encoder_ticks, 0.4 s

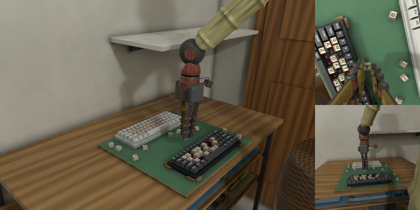R joints -38 4 33 99 0 44 -47, 430 314 79, 0 1 -100, 100 -8 0, 14. Torso joints 95. Camera -173 912 512, 73 -57 -37, -61 -79 2
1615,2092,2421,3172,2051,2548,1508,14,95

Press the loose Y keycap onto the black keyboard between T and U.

1605,2057,2430,3213,2054,2539,1938,11,95
